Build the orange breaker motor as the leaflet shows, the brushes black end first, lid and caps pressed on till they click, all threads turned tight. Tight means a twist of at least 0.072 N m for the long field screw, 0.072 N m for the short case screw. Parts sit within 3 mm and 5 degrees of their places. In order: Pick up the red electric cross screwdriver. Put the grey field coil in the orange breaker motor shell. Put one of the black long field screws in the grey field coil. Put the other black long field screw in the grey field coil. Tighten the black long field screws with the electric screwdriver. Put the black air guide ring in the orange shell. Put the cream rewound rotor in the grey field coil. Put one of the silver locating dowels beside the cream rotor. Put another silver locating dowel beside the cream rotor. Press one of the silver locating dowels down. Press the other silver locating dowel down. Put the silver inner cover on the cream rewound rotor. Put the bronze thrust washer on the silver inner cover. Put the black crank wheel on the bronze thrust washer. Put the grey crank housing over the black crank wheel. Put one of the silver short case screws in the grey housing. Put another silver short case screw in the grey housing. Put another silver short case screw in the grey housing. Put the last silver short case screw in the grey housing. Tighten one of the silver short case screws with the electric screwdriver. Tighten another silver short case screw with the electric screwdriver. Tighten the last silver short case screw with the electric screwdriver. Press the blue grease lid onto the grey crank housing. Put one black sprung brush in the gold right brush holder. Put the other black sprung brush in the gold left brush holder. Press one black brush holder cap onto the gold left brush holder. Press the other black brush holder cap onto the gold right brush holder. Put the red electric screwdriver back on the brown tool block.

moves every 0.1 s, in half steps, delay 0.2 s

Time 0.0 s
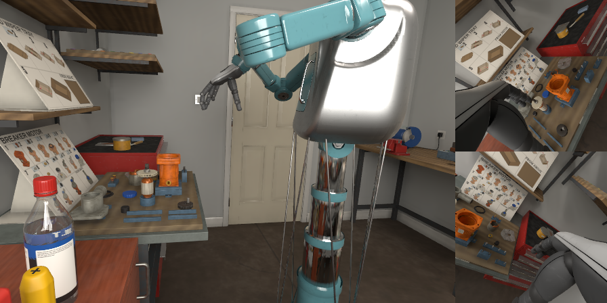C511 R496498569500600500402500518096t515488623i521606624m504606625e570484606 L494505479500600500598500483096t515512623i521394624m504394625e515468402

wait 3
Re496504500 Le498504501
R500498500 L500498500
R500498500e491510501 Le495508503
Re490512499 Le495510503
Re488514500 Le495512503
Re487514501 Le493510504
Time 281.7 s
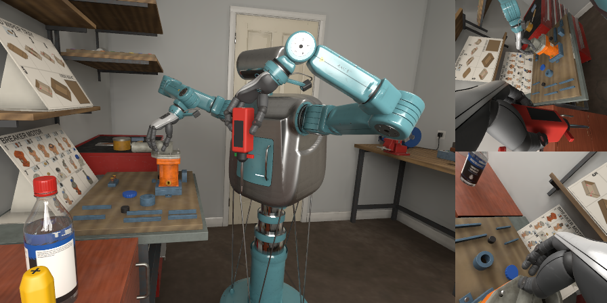C511 R436543499491600501414493449013t515533624i524561625m506561625e432484577 L509516416478593471580500440036t515480624i521428626m504428626e599505412

hold
hold
R498500501
hold
R492496514499488498500
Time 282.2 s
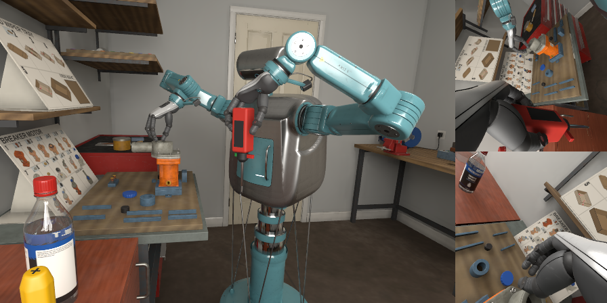C511 R437535497491600501414493449013t515533624i524561625m506561625e433481576 L509516416478593471580500440036t515480624i521428626m504428626e599505412

R483492534500470496500
R477488547500458493500
R475486551500456493500
R476486548501456494500
R477488547501456494500
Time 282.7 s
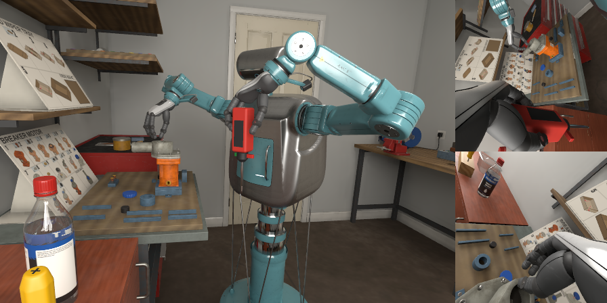C511 R432533506495600499430496428013t515533624i524561625m506561625e432488595 L509516416478593471580500440036t515480624i521428626m504428626e599505412

R480490543501460494500
R481490538501466494500
R489494523502478496500
R495498510
hold
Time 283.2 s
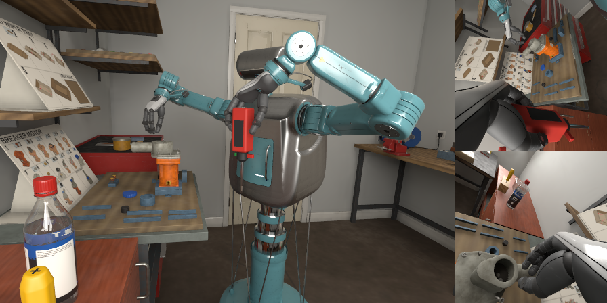C511 R428530516500600499457499410013t515533624i524561625m506561625e435497610 L509516416478593471580500440036t515480624i521428626m504428626e599505412

R500500500
hold
B499497493
B496492478
B493485461
B490480448
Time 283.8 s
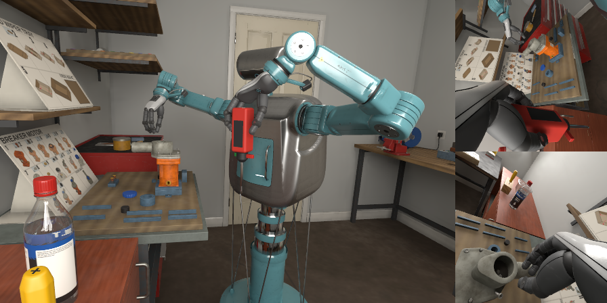C511 R427530518500600500456500410013t515533624i524561625m506561625e437497615 L507516417478593471579500439036t515480624i521428626m504428626e594505412

B489477441
B489478442
B491482451
B493487466
B497494484
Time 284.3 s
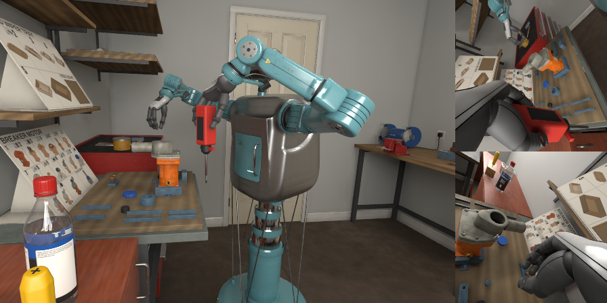C511 R422530558500600500438500421013t515533624i524561625m506561625e452497650 L480516443473593476565500424036t515480624i521428626m504428626e564505419

hold
hold
hold
hold
hold
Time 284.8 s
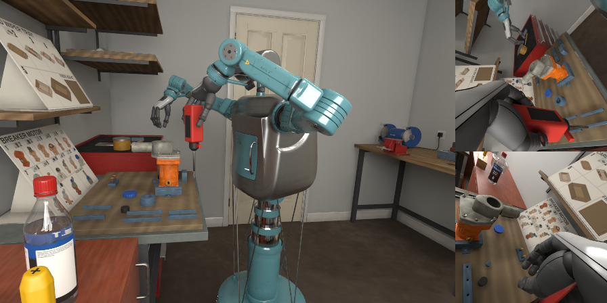C511 R423530565500600500435500424013t515533624i524561625m506561625e455497654 L475516448471593478562500421036t515480624i521428626m504428626e560505420

hold
L483488529
L463476563500498500500
L449468585500496500500
L446466592
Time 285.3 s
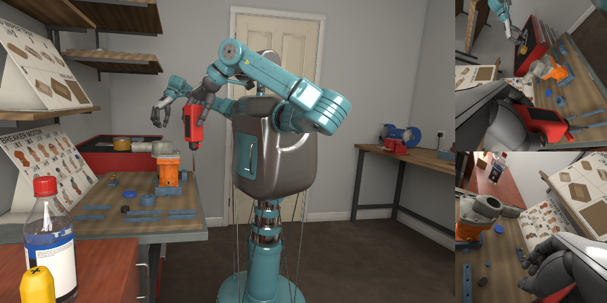C511 R423530565500600500435500424013t515533624i524561625m506561625e455497654 L473514452472593478562500421036t515480624i521428626m504428626e554503421

L446466592500496500500e418456527
L446466592
L446464595499496503500
L446466595
L446466592501498502500
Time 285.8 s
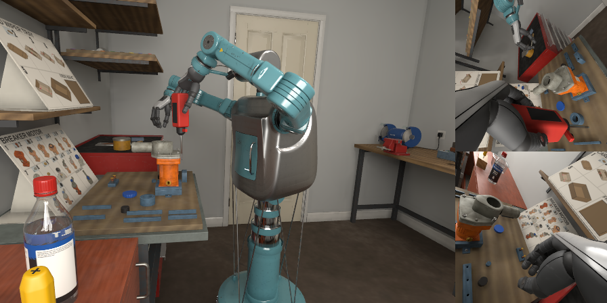C511 R423530566500600500435500424013t515533624i524561625m506561625e455497654 L458506476473593476564499424036t515480624i521428626m504428626e531492429

L446466592501496502500
L445466593e433454574
L447466594500498500500e441456579
L448466591500498500500e447462582
L449470588499496503500
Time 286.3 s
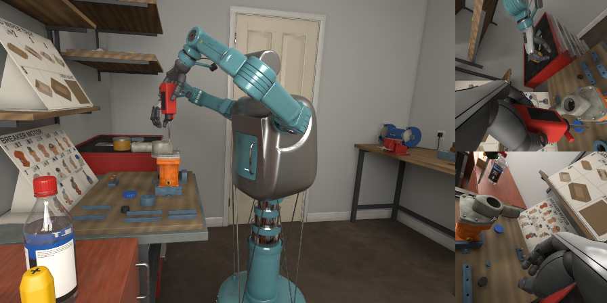C511 R423530566500600500435500424013t515533624i524561625m506561625e455497654 L443497501473593476567500426036t515480624i521428626m504428626e512481448

L456490574
L468512555501498502500
L482532528
L494540509
L500528500
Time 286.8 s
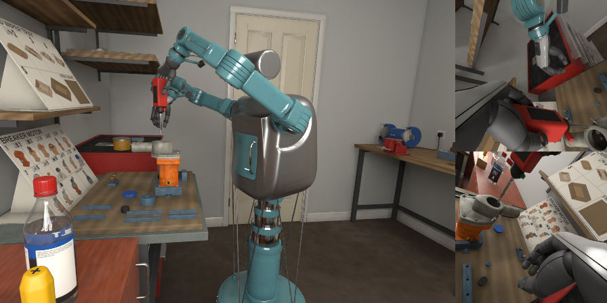C511 R423530566500600500435500424013t515533624i524561625m506561625e455497654 L432495521474593475569500427036t515480624i521428626m504428626e502478463

L502510499t501474493i499520494m501507498
hold
hold
hold
hold
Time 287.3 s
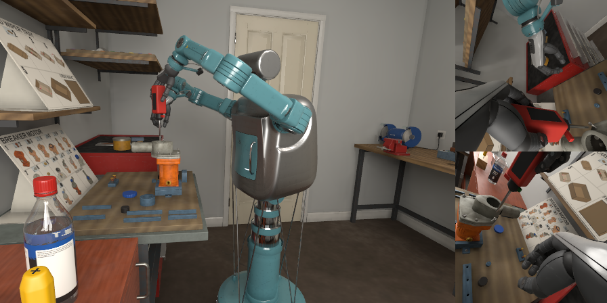C511 R423530566500600500435500424013t515533624i524561625m506561625e455497654 L432500521473593475569500427036t515480624i521429625m505428626e502480462

hold
L502496499
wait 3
L499504506
L495508510
L494512513
